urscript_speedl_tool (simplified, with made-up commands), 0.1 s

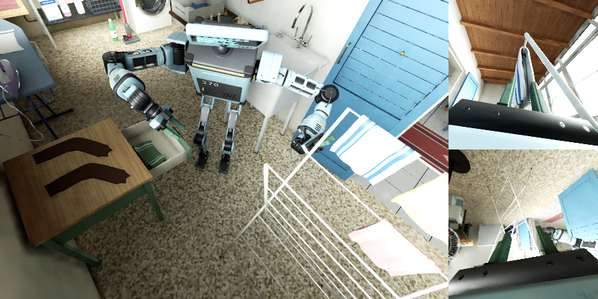R -124 762 633, 74 64 -22, 21 9 97, 51. L 529 703 592, 20 -86 -47, -78 15 -60, 29. Base. Camera 1806, 8 81 59, 100 -10 0

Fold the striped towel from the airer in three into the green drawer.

right: speedl(in_tool([0.000, 0.000, 0.000, 0.00, 0.00, 0.00]), a=5)
right: rq_move(137)
left: speedl(in_tool([-0.034, -0.001, 0.041, 0.00, 0.00, 0.00]), a=5)
left: rq_move(188)
set_base([0.000, 0.000, 0.00])
